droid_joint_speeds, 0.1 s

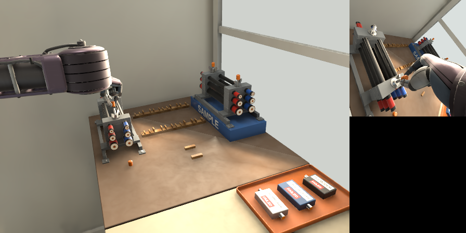R joints 91 36 -98 122 48 -74 79, 480 -31 186, 3 -1 -100, 97 25 3, 3, tips 13 28 104, 13 49 105, 5 38 53, -9 35 47, -18 35 43. Torso joints 702. Base. Camera 197 -841 529, 49 75 -44, 82 -57 -7

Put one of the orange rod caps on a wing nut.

[-0.06, -0.03, -0.02, -0.03, -0.07, 0.01, 0.02, 1.00, 0.000, 0.000, 0.000, 0.000, 0.000, 0.000, 0.000, 0.000, 0.000, 0.000, 0.000, 0.000, 0.000, 0.000, 0.000, 0.000, 0.000, 0.000, 0.00]
